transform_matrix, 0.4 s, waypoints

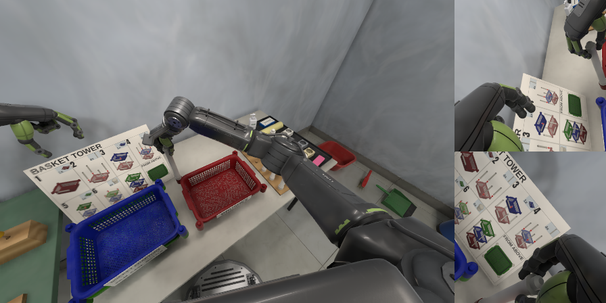R 525 144 279, 3 2 -100, 64 77 3, 17, tips 15 27 124, 25 59 125, 6 59 125, -10 43 56, -22 42 51. L 477 383 403, -1 0 -100, -85 52 0, 65, tips 15 -7 124, 24 -86 125, 6 -87 125, -10 -40 66, -21 -39 60. Base. Head -10 47. Camera 102 -10 694, 67 -12 -73, -17 -98 0
right matrix: -0.768 0.640 0.025 0.525 0.640 0.768 0.022 0.144 -0.006 0.033 -0.999 0.279; gripper: 0.017; thumb: 0.015 0.027 0.124; index: 0.025 0.059 0.125; middle: 0.006 0.059 0.125; ring: -0.010 0.043 0.056; little: -0.022 0.042 0.051
left matrix: -0.522 -0.853 -0.005 0.477 -0.853 0.522 -0.003 0.383 0.005 0.003 -1.000 0.403; gripper: 0.065; thumb: 0.015 -0.007 0.124; index: 0.024 -0.086 0.125; middle: 0.006 -0.087 0.125; ring: -0.010 -0.040 0.066; little: -0.021 -0.039 0.060
base: 0.000 0.000 0.000
head: -0.175 0.820

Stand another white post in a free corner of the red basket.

right matrix: -0.768 0.640 0.033 0.523 0.640 0.768 0.019 0.141 -0.013 0.036 -0.999 0.324; gripper: 0.052; thumb: 0.015 0.013 0.125; index: 0.025 0.079 0.125; middle: 0.006 0.080 0.125; ring: -0.010 0.040 0.064; little: -0.022 0.041 0.056
left matrix: -0.522 -0.853 -0.006 0.477 -0.853 0.522 -0.002 0.383 0.005 0.004 -1.000 0.403; thumb: 0.015 -0.006 0.124
